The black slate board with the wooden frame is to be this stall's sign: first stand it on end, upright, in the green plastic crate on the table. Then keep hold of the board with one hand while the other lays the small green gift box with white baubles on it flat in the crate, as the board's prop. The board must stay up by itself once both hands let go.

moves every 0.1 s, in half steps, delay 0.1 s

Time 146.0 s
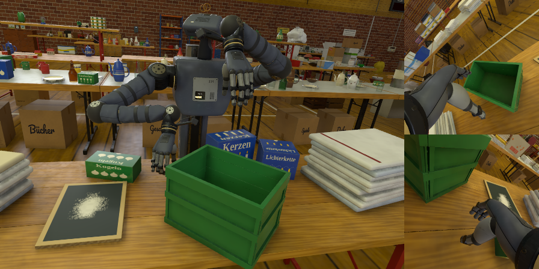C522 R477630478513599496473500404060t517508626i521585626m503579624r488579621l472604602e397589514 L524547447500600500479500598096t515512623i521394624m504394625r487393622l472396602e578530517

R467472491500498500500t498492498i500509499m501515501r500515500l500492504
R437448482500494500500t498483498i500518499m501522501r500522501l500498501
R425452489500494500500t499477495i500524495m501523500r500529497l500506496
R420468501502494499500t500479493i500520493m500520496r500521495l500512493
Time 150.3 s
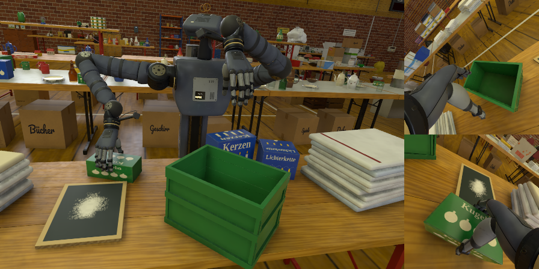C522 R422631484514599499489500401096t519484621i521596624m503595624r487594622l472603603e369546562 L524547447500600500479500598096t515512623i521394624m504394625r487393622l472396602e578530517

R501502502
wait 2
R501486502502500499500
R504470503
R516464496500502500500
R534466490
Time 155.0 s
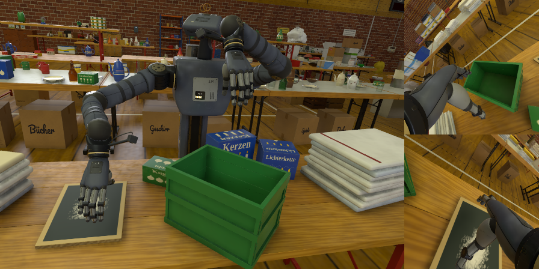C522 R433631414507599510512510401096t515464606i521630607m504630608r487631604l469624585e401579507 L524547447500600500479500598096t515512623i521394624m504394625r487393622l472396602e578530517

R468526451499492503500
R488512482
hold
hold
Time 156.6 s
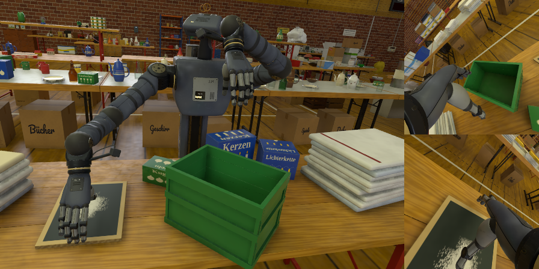C522 R427636406506599511517510402096t515464606i521630607m504630608r487631604l469624585e416592503 L524547447500600500479500598096t515512623i521394624m504394625r487393622l472396602e578530517

hold
hold
R499514503
R500530504
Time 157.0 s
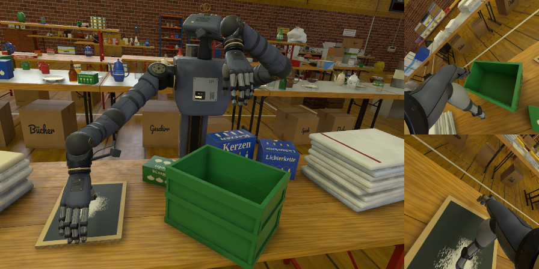C522 R427636406506599511517510402096t515464606i521630607m504630608r487631604l469624585e416593503 L524547447500600500479500598096t515512623i521394624m504394625r487393622l472396602e578530517

R500536504
R498532505
R495520524
R490506549
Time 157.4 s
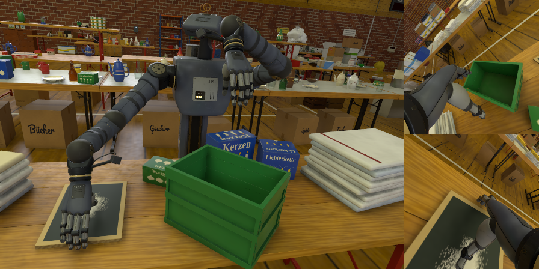C522 R427643408506599511517510402096t515464606i521630607m504630608r487631604l469624585e415597506 L524547447500600500479500598096t515512623i521394624m504394625r487393622l472396602e578530517

R482502574
R479500594
R478500601m500499501
R479500603i500499501
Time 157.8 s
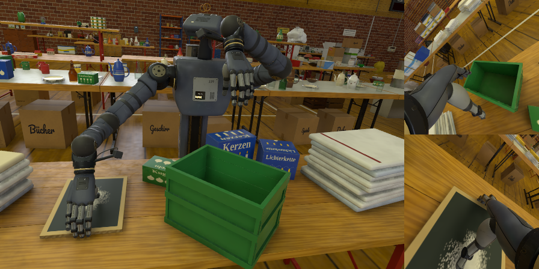C522 R423644425505599510517509402096t515464606i521631606m504631607r487631604l469624585e399603524 L524547447500600500479500598096t515512623i521394624m504394625r487393622l472396602e578530517

R478500601
R478500601r500499501
R478500601i500498501m500498501
R479500598
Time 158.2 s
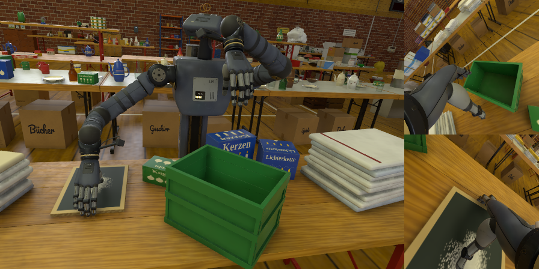C522 R418644447505599510517509402096t515464606i521630607m504631608r487631604l469624585e384600544 L524547447500600500479499598096t515512623i521394624m504394625r487393622l472396602e578530517

R479500598e456466589
R481502598e469476588
R484502582
R487498560
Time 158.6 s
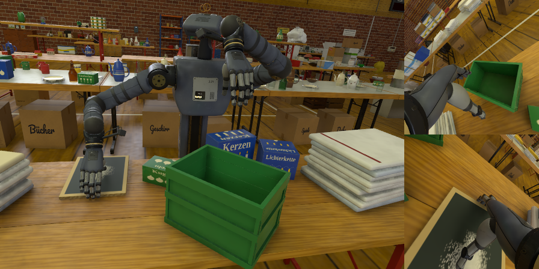C522 R414643468506599510517509402096t515464606i521629607m504630608r487631604l469624585e377594563 L524547447500600500479500598096t515512623i521394624m504394625r487393622l472396602e578530517

R494474526
R500452500
R502462495i500501500
Rm500501500
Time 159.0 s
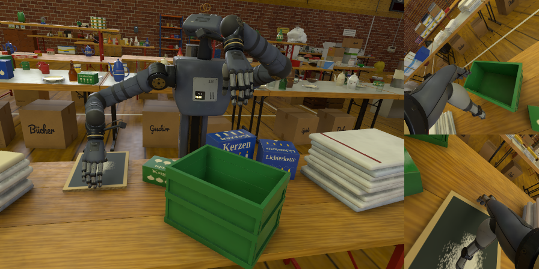C522 R413637473506599510517509402096t515464606i521629607m504629609r487631605l469624584e376592565 L524547447500600500479500598096t515512623i521394624m504394625r487393622l472396602e578530517

R500498500
hold
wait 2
Lt500501500i500498500
Lt500507497i500492496m500495498r500498499
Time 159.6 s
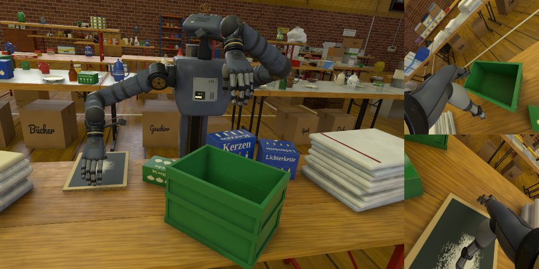C522 R413636473506599511517510402096t515464606i521630607m504630609r487631605l469624584e376592565 L524547447500600500479500598096t515512623i521394624m504394625r487393622l472396602e578530517

Lt498514492i500486492m500487492r500491495l500495497
R500500500 Lt500520488i500480487m500484489r500488492l499491494
Lt500517487i500481485m500485488r500480486l498484486
Lt501511490i500489490r500485489l498484484
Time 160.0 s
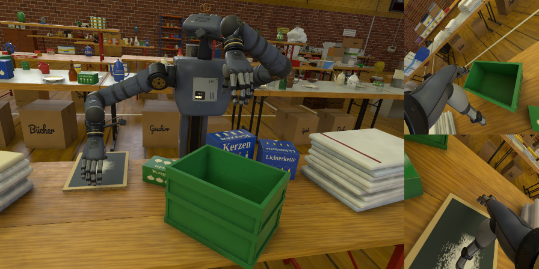C522 R413636473506599511517510402096t515464606i521630607m504630609r487631605l469624584e376592565 L524547447500600500479500598096t515529614i521379616m504380616r487383615l471390598e578530517

Li500494493m500492493r500491492
Lm500495496r500496496
Li500499499l499497496
R497490520t500507507i500490508m500491508r500491507l502492508 L490512508500504500500t500493506i500510509m500509508r500509508l501505506
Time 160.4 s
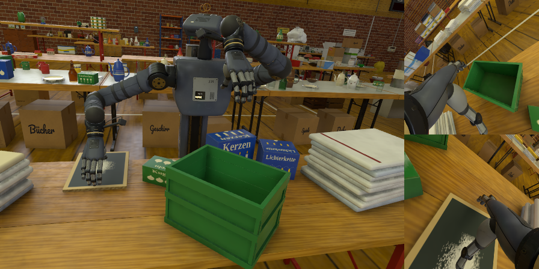C522 R413636473506599511517510402096t515464606i521630607m504630609r487631605l469624584e376592565 L524547447500600500479500598096t515536606i521370607m504370608r487370605l470378587e578530517

R489470554497498499500t500512510i500487510m500487510r500488510l502489511 L474534519501508497500t500488510i500512510m500511510r500512510
R482464574489494497500i500487510m500487510r500488509l502488511 L463548528500512496500t500489509i500514510m500512509r500512510l501506505
R478470576479488496500t500508505i500487508m500486508r500488508l500489509 L457552530500514496500t500491506i500507505m500505504r500506504l500504504
R475478571474484494500t500505503i500488507m500487507r500488507l500488508 L458554528500514496500i500504503m500505503r500504502
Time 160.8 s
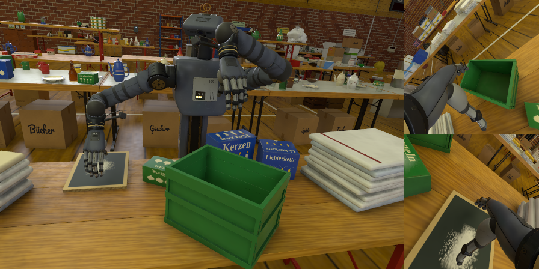C522 R410630484507600505520503402096t515474615i521617618m504617619r487618615l472609599e380599584 L518555451502600500486500599096t515525616i521383618m504382618r487382615l472386595e578535515

R476480568471482493500t500504502i500488506m500487505r500489506l500488507 L460556527500514496500t500498501i500504501m500502501
R475482566471482493500t500504502i500489504m500489502r500489503 L460554527500512496500t500506496i500501500m500502501
R475482566471484493500t500505503i500490502m500490501r500489501l500491504 L458552528500512496500t500501499e490518494
R476482568469484494500t500508505i500491501m500487500r500487500l500490503 L456552529501514497500t500495502i500499500
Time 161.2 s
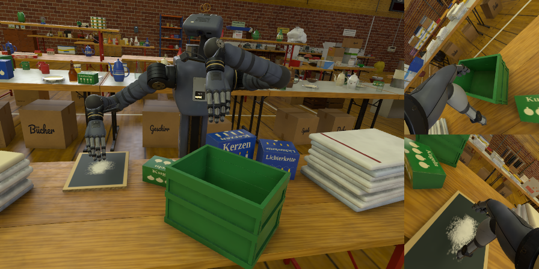C522 R405626499513598484532480407096t515481619i521601625m504601625r487603621l472596607e394605606 L509567457506600499496501600096t515525616i521387619m504385620r487384616l472388596e577541514

R475482566469482494500t500508504i500487500m500488500r500487500l500489502 L458554528501514497500t500483506i500507503m500504501
R476488564471482493500t500512503i500488500m500488500r500487500l500488501 L460554527500514496500t500499500i500500501m500500501
R476494564472484490500t500511502i500489500m500488500r500487500l500495500 L460554527500514496500t500498501i500502501m500501501
R477504561472486486500t500512501i500489500m500489500r500489500l500496500 L458552528500514496500t500507498i500496498m500498500
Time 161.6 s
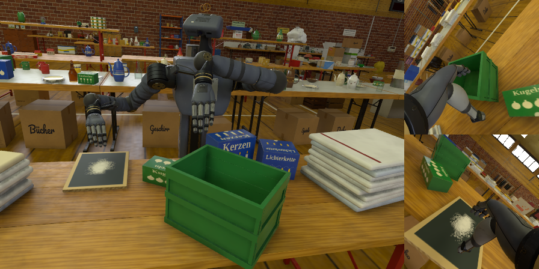C522 R400622512520591463542458419079t515492624i521586625m504586625r488587621l472581609e409610618 L500579464509600499507501600096t515516619i521388621m504386621r487384616l472388596e573546512

R475518557471488484500t500514500i500495500m500495500r500495500 L458554528500514496500t502504499e479514496
R473528554471488482500t500512500i500495500m500497500r500496500 L458554528500512496500t500503499e478496498
R475532553473488481500t500512500r500498500 L458552528501512497500e476498497
R476536552473490481500t500503500 L458552528501514497500e477512497
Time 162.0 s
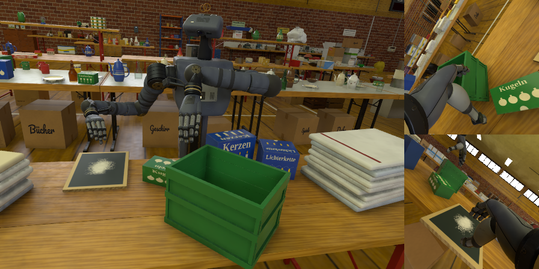C522 R394625525535577447542436435056t515508624i521578625m504578625r488578621l472579609e420616619 L490591470512599497517500599096t516521618i521386619m504385621r487384616l472388596e568548511

R479538548473490481500t500514499i500491499m500495499 L461554529500514496500
R483538535473490481500t500505500i500499500m500499500 L460554527500514496500e470538496
R491538517472490479500t500504500i500499500m500499500 L458554528500514496500
R498540501474490478500i500504500m500502500 L463554525501510497500
